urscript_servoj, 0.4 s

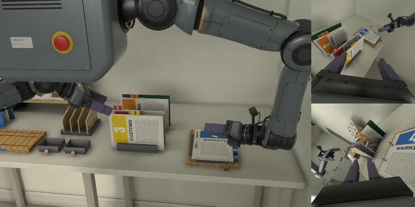R joints 4 78 -81 86 44 60 -78, 270 -372 138, 42 90 -15, 59 -40 -70, 26. L joints -38 18 -22 144 -39 -44 -171, 224 -16 238, 39 -73 -56, -88 -47 0, 94. Torso joints 525. Base. Camera -711 -369 673, 90 17 -41, 17 -98 -4
servoj([0.0737, 1.3658, -1.4131, 1.5047, 0.7617, 1.0467, -1.3582]) # right
rq_move(184) # right
servoj([-0.6587, 0.3166, -0.3835, 2.5064, -0.6868, -0.7702, -2.9800]) # left
rq_move(0) # left
set_torso([0.525])
set_base([0.000, 0.000, 0.0000])

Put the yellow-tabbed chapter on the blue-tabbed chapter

servoj([0.3558, 1.4683, -1.5042, 1.6999, 0.2338, 0.9718, -1.9057]) # right
servoj([-0.6578, 0.3176, -0.3834, 2.5068, -0.6884, -0.7707, -2.9774]) # left
set_base([0.000, 0.000, -0.0002])
